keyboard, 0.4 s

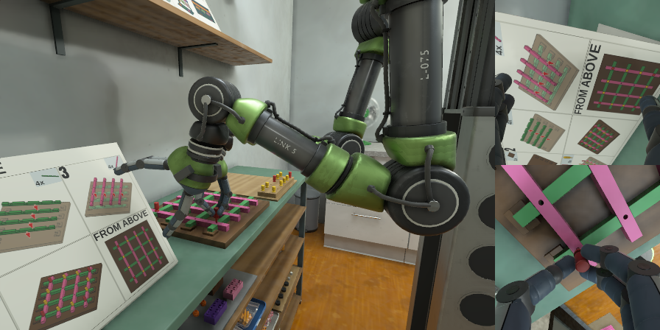R -88 262 658, 6 100 6, 81 -9 58, 3, tips 0 -10 145, 12 12 146, -12 8 147. L -193 170 476, -81 56 17, 55 83 -12, 126, tips 0 75 145, 12 -74 147, -12 -74 147. Base. Camera 336, 0 21 98, 100 0 0

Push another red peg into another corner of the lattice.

R> f9 x3 thumb 0 -1 1
